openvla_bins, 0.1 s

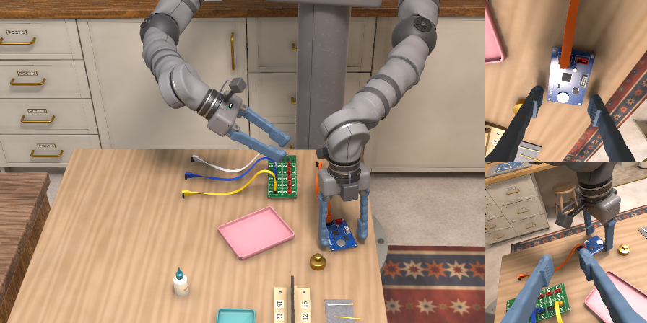R 80 -32 1501, 84 51 18, -22 62 -76, 40. L 215 156 1486, 6 85 52, 98 -16 15, 70. Camera 1091, -3 -78 -63

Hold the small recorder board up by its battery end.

128 128 128 128 128 128 82 128 130 129 128 128 128 144
